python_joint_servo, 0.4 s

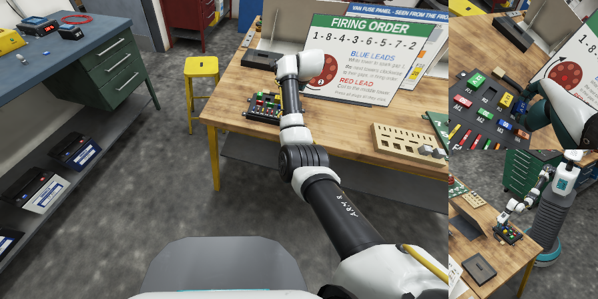R joints 60 2 56 -9 -77 16, 708 -279 64, -2 1 -100, 95 -31 -2, 22, tips 15 28 124, 24 65 125, 7 65 125, -10 43 56, -22 42 51. Torso joints 301. Base. Camera 103 -4 531, 59 -1 -81, -1 -100 0
arm.servo_j([1.043, 0.034, 0.980, -0.155, -1.352, 0.280])
arm.gripper.move(0.022)
arm.move_thumb(0.015, 0.028, 0.124)
arm.move_index(0.024, 0.065, 0.125)
arm.move_middle(0.007, 0.065, 0.125)
arm.move_ring(-0.010, 0.043, 0.056)
arm.move_little(-0.022, 0.042, 0.051)
torso.move(0.301)
base.move(0.000, 0.000, 0.000)

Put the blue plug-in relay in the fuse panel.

arm.servo_j([1.031, 0.030, 1.011, -0.170, -1.356, 0.288])
arm.gripper.move(0.007)
arm.move_thumb(0.018, 0.056, 0.113)
arm.move_index(0.022, 0.053, 0.121)
arm.move_middle(0.006, 0.052, 0.119)
arm.move_ring(-0.011, 0.043, 0.056)
arm.move_little(-0.022, 0.042, 0.050)
